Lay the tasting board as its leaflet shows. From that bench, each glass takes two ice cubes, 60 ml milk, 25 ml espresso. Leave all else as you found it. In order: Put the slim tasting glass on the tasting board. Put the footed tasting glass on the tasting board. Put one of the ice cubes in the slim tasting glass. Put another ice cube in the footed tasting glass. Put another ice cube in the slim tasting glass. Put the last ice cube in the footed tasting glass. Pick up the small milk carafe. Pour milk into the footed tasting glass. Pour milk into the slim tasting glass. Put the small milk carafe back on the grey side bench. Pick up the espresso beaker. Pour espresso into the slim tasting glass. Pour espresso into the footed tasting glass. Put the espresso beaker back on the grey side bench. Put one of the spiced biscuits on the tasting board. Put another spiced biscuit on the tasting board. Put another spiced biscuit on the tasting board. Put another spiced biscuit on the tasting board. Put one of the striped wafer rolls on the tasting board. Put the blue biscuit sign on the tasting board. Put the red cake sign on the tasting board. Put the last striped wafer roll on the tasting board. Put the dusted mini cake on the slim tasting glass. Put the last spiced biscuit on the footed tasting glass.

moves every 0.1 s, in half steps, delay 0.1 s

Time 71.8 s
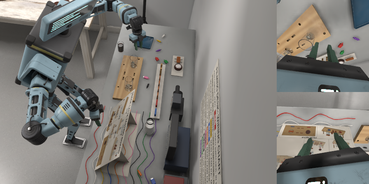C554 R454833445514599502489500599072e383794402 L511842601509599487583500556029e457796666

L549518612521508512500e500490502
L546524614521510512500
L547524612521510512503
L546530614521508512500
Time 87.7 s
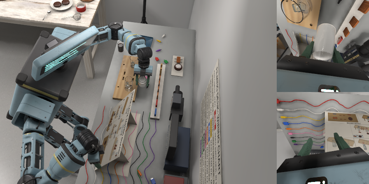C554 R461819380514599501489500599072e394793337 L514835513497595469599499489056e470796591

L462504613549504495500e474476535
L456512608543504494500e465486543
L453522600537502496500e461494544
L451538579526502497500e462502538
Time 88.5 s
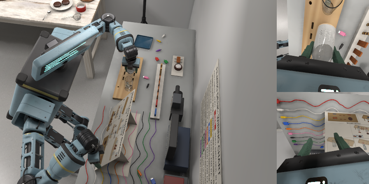C554 R461819380514599501489500599072e394794337 L497847548503599514599499485056e457792607

L496504498502500500500
hold
hold
hold
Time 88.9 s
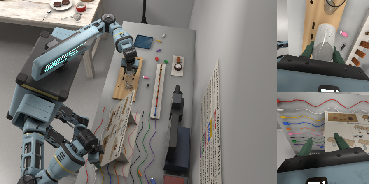C554 R461819380514599501489500599072e394794337 L496848547503599515599500485056e457793606

hold
hold
hold
hold
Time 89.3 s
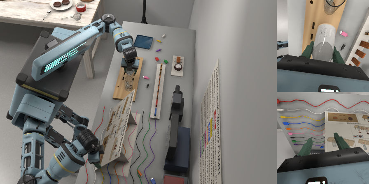C554 R461819380514599501489500599072e394794337 L496848547503599515599500485056e457793606

hold
hold
hold
hold
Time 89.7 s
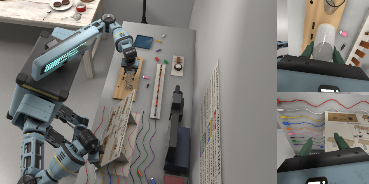C554 R461819380514599501489500599072e394794337 L496848547503599515599500485056e457793606

L500500500506500499500
L500500500514500497500
L502496500518500498500
L502492504520500498500
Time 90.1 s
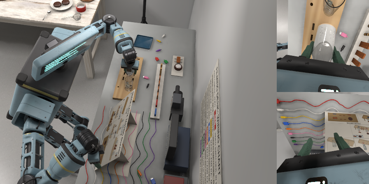C554 R461819380514599501489500599072e394794337 L496849547504598522599499485056e459794605

L499492506518500498500
L500494504514500497500
L500494502510500499500e511492489
L502496502508500499500
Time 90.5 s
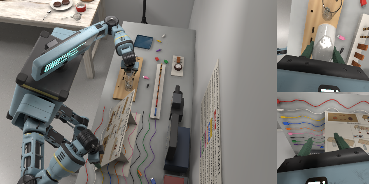C554 R461819380514599501489500599072e394794337 L496847548505594533599500485056e463793601

L502496502506500499500e507484495
L500496500506500499500e506482497
L500496500506500499500e507488495
L498498500506500501500e507488495
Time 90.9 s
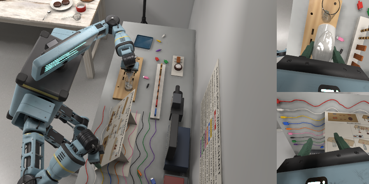C554 R461819380514599501489500599072e394794337 L496847549506592538599499485056e464790600

L500496502506500501500
L500496502506500499500
L500496500506500499500
L500496500
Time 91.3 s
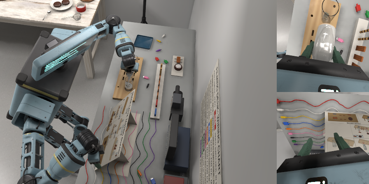C554 R461819380514599501489500599072e394794337 L496846549507591542599500485056e466789598

L500496500506500499500
L500496502506500499500
L500496500506500499500
L500494500506500499500
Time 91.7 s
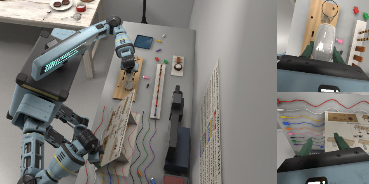C554 R461819380514599501489500599072e394794337 L496846549507589545599500485056e467789597

L500496500506500499500
L500496500504500500500
hold
L500498500502500500500
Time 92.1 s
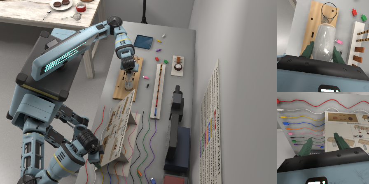C554 R461819380514599501489500599072e394794337 L496845549507587548599500485056e468789595

hold
hold
hold
hold
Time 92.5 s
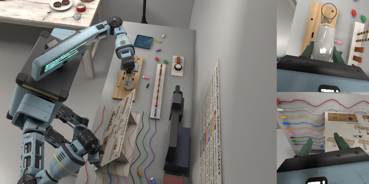C554 R461819380514599501489500599072e394794337 L496845549508587549599500485056e468789595

hold
hold
hold
hold
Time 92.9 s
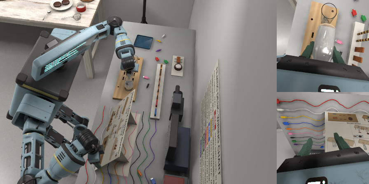C554 R461819380514599501489500599072e394794337 L496845549507587549599500485056e468789595

L500500500494500501500
L500504498488500501500
L498508496480500502500
L499510494472500503500
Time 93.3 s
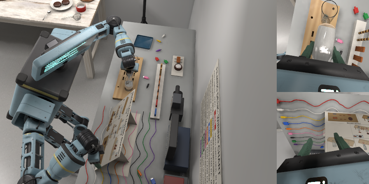C554 R461819380514599501489500599072e394794337 L496846549507590543599500485056e467789597

L499510492463500504500
L497508490461500506500
L498504500461500506500
L501500510463500506500
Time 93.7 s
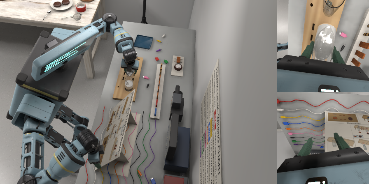C554 R461819380514599501489500599072e394794337 L496848547503598518599500485056e460790605

L503498512457500508500
L501498508449500507500
L500496504443500508500
L500494502443500508500
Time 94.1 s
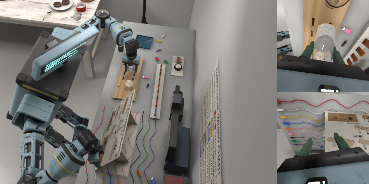C554 R461819380514599501489500599072e394793337 L496848549497598483599500485056e447791614

L500494504443500508500
L500492504443498508500
L501492508449498507500
L503492510457500506500
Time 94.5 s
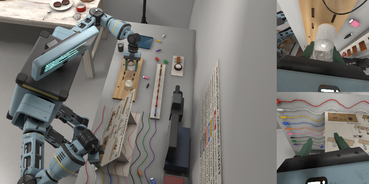C554 R461819380514599501489500599072e394794337 L496847550491582443599500485056e436792620

L503492512467500505500
L501494512477500504500
L499496508
L500498502
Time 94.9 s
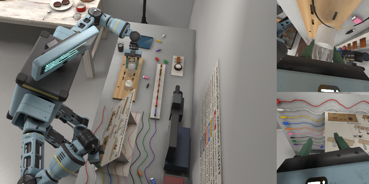C554 R461819380514599501489500599072e394794337 L497846553489567427599500485056e433793622

L500498498500500500500
hold
hold
hold
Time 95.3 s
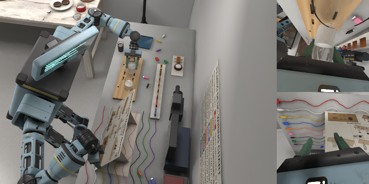C554 R461819380514599501489500599072e394794337 L497846553489567426599500485056e433793622

hold
L512486503
L525472509e517494494
L540458518507500495500e521488492
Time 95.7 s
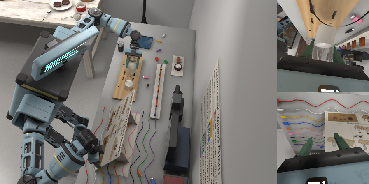C554 R460819380514599501489500599072e394794337 L499844553489567426599500485056e434793621

L553454528513500489500e523490490
L558458538524500480500e523490490
L559468547535500474500e517482494
L553480552540500468500
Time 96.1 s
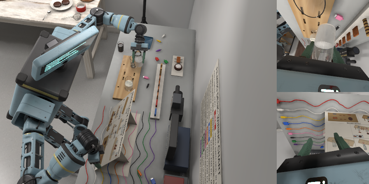C554 R461819380514599501489500599072e394793337 L510835560497577436598491484056e438791619

L544494555542500466500
L534504558542500466500
L526512557542500468500
L520520558542500468500
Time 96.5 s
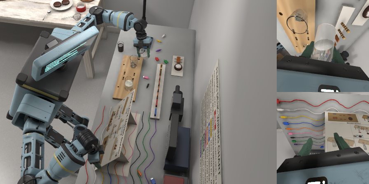C554 R461819380514599501489500599072e394794337 L519835572518591462594473479056e438788620

L514526560542500468500
L504534561542500468500
L493542562540500468500
L482544558533500473500
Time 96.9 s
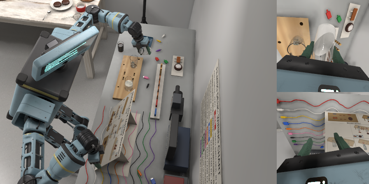C554 R461819380514599501489500599072e394794337 L522841585540591491585459468056e431788623

L473544549526500479500
L474536533517500488500
L480524520509502495500
L489510509
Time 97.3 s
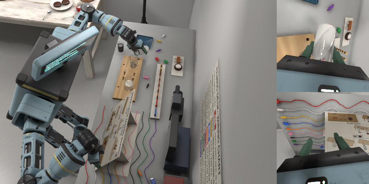C554 R460819380514599501489500599072e394794337 L517850594552585506580454461056e422788626

hold
hold
hold
hold
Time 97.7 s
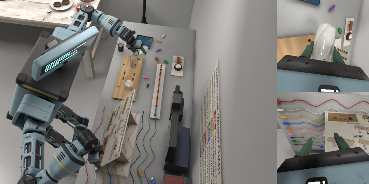C554 R461819380514599501489500599072e394794337 L516851595553585506579454460056e420788626

hold
hold
hold
hold
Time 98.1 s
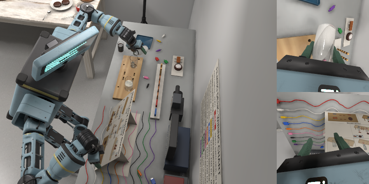C554 R461819380514599501489500599072e394794337 L516851595553585506579454460056e420788626

hold
L502498502507498495500
L504494504511498489500
L502492504513500487500
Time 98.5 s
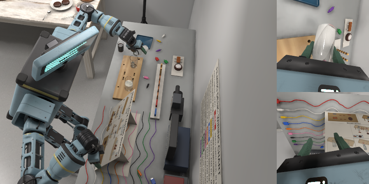C554 R461819380514599501489500599072e394794337 L516851595555583509578453459056e420788626

L502490502515500488500
L500492502515500490500
L500492500513500491500
L500494500509500493500
